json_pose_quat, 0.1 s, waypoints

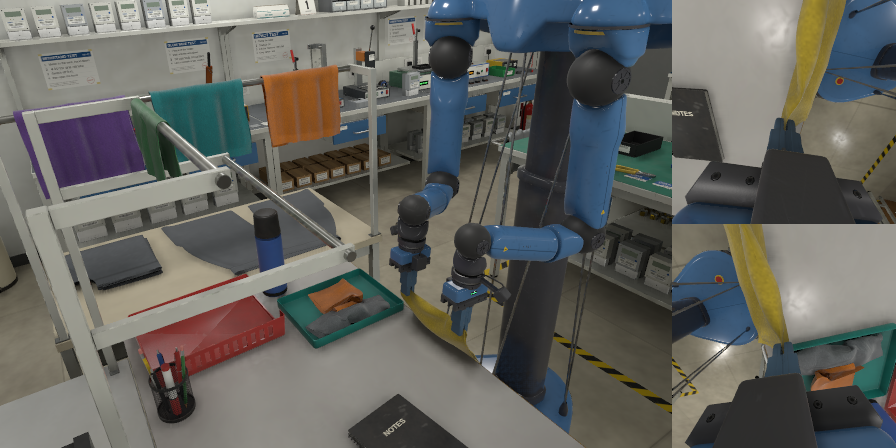R 371 -15 108, 7 0 -100, 100 1 7, 3. L 369 176 109, 8 0 -100, -100 -1 -8, 3. Base. Camera 1033 823 834, -43 -78 -45, -86 50 -5
{"right": {"position": [0.371, -0.015, 0.108], "rotation": [0.025, 0.703, 0.710, 0.026], "gripper": 0.003}, "left": {"position": [0.369, 0.176, 0.109], "rotation": [0.026, -0.711, 0.702, -0.028], "gripper": 0.003}, "base": [0.000, 0.000, 0.000]}

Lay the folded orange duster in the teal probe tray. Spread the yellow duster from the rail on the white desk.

{"right": {"position": [0.393, -0.015, 0.104], "rotation": [0.012, 0.703, 0.711, 0.011], "gripper": 0.006}, "left": {"position": [0.391, 0.176, 0.105], "rotation": [0.011, -0.712, 0.703, -0.011], "gripper": 0.006}, "base": [0.000, 0.000, -0.001]}
